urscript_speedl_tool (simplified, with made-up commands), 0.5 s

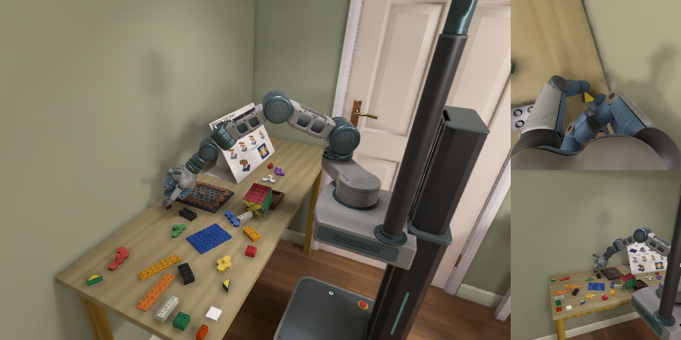R -319 653 977, -63 77 -9, -14 0 99, 37, tips 0 -26 158, -23 0 97, 0 30 157, 14 0 131. Base. Camera 701, 2 47 88, 100 -4 0

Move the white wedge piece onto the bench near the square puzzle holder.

speedl(in_tool([-0.028, 0.001, 0.035, 0.00, 0.01, 0.00]), a=5)
rq_move(195)
set_thumb([0.000, 0.000, 0.000])
set_index([0.000, 0.000, 0.000])
set_middle([0.000, 0.000, 0.000])
set_ring([0.000, 0.000, 0.000])
set_base([0.000, 0.000, 0.000])
